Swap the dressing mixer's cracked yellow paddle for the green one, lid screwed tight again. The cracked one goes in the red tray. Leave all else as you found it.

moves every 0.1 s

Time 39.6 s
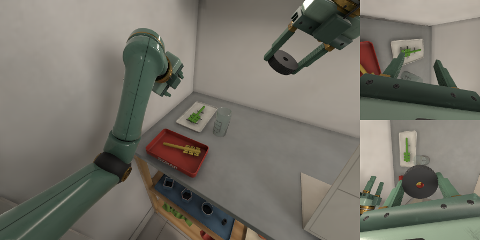C540 R570529343476589538591535476069e619502262 L500554364522564573560432541066e460582299

L502482506505501504500
L501494501502500501500
hold
hold
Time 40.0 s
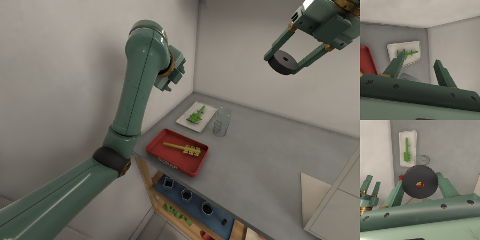C540 R570529343476589538591535476069e619502262 L501551366521562575562432539066e460578300

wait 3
L500499499
hold
hold
B500500497
B500500490
B501501479
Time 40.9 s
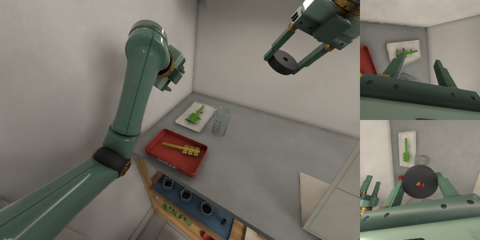C540 R570529343476589538591535476069e620502261 L501551365521562575562432539066e461579301

B502501467
B502501456
L501500499 B502502446
B502502438
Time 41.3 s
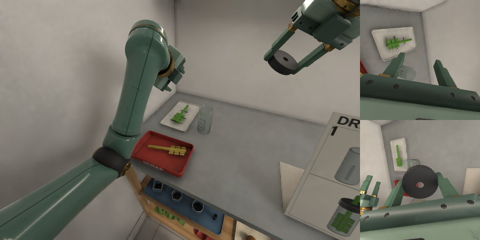C540 R570529343476589538591535476069e619502262 L501551365521563575562432539066e460579300

B503502431
B503502426
B503502423
B503502422
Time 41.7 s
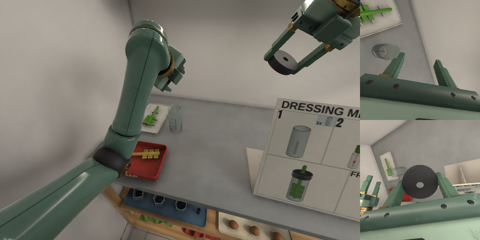C540 R570529343476589538591535476069e619502262 L501551365521563575562432539066e460579300

B503502422
B503502424
B503502428
B503502434
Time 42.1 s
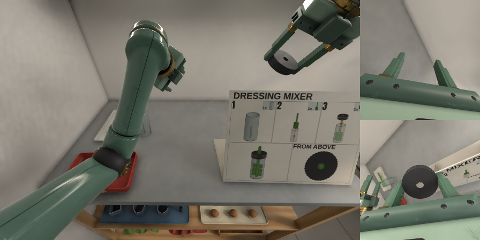C540 R570529343476589538590535476069e619502262 L501551365521563575562432539066e460579300

B503502441
B502502450
B501501460
B501501471
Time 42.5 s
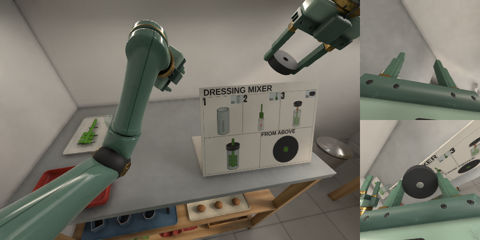C540 R570529343476589538590535476069e619502262 L501551365521563575562432539066e460579300

B501501483
hold
hold
hold
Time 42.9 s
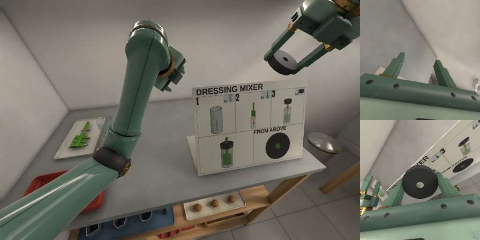C540 R570529343476589538591535476069e619502262 L501551365521563575562432539066e460579300

hold
hold
L491504503499503505500
L481509507498506511500
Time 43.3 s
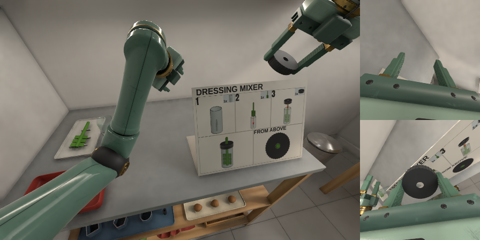C540 R570529343476589538591535476069e619502262 L499552366520563575564434539066e459579301

L471515512497509517500
L463520515496512521500
L459522517495514523500
L457523517494515523500
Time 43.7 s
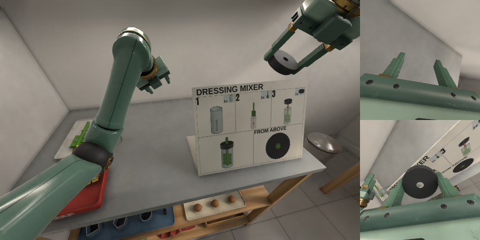C540 R570529343476589538591535476069e619502262 L482561373511574566589463527066e448577303

L457523517494516522500
L457523516493516521500
L456521512492513517500
L455520507492509512500e479499497
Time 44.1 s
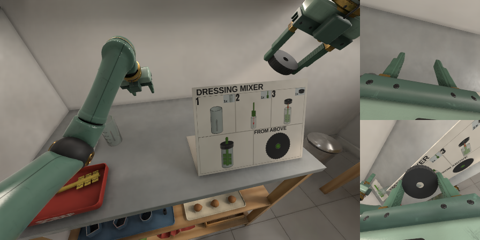C540 R570529343476589538591535476069e619502262 L463571379502583556599492509066e435574303

L453519501492504507500
L452519496492500503500
L452518494492497501500
L452518493492497500500
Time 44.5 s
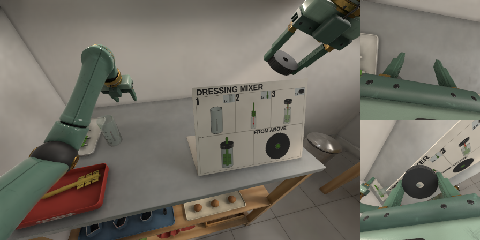C540 R570529343476589538591535476069e619502262 L443580378498589545599497510066e425576300

L452517493492497500500
L452517493492497501500e481501493
L452517493492497501500e483500494
L452517494492497500500e483497494
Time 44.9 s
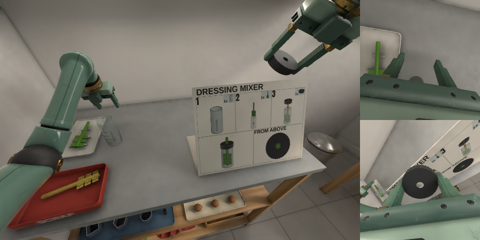C540 R570529343476589538591535476069e619502262 L425587375496593536599499514066e416576297

L452517493492496501500e484495495
L452517493492496501500
L453517493492497501500
L456516494492497501500
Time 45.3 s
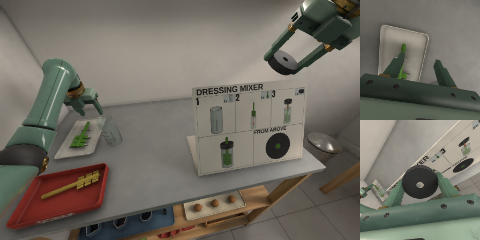C540 R570529343476589538591535476069e619502262 L401596372494597522598502519066e409573295

L463513494494498501500
L473509495496498501500
L486504498498499501500
L495500499
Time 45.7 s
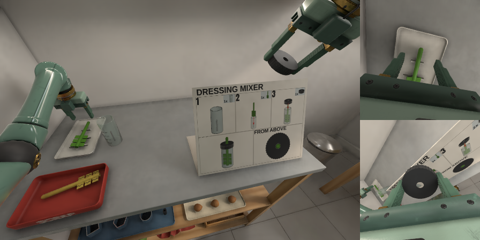C540 R570529343476589538591535476069e619502262 L392599371493599516598503521066e406570295

hold
hold
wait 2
L501500500
L501499501
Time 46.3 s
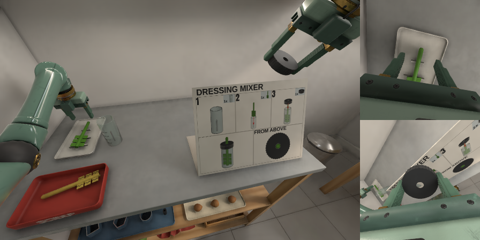C540 R570529343476589538591535476069e619502262 L392599371493598516598504521066e406570295

L501499500
hold
hold
hold
L500504500500500500466
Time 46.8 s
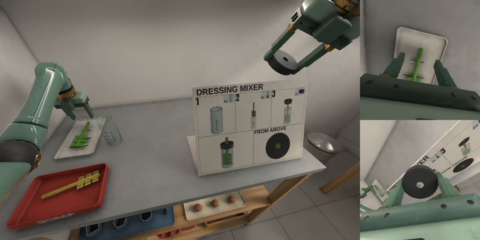C540 R570529343476589538591535476069e619502262 L392599371493598516598504521066e406570295

L499509501
L499513501
L499516501
L499518501
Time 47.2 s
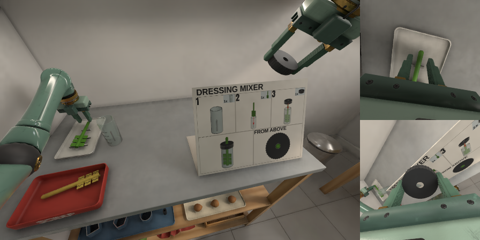C540 R570529343476589538591535476069e619502262 L391605372493598516598504521032e407571294

L499518501
L499515501
L500511500
L500505500
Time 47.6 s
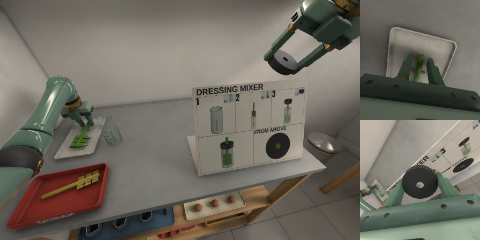C540 R570529343476589538591535476069e619502262 L391612372493598516598504521032e407573294

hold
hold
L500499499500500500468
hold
